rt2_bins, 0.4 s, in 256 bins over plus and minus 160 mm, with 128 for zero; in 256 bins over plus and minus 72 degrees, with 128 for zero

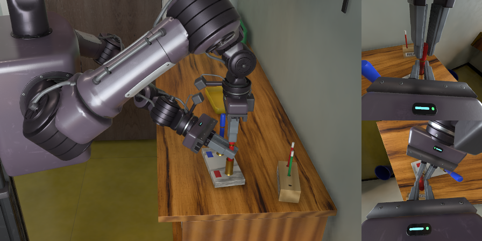R 491 -74 144, 0 -1 -100, 33 94 -1, 13. L 493 -76 91, 67 -65 -36, -70 -72 0, 11. Base. Camera 56 -864 740, 30 80 -53, 94 -34 1

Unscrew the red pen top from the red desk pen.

0 128 128 128 128 128 213 255 128 128 128 128 128 128 255 128 128 128
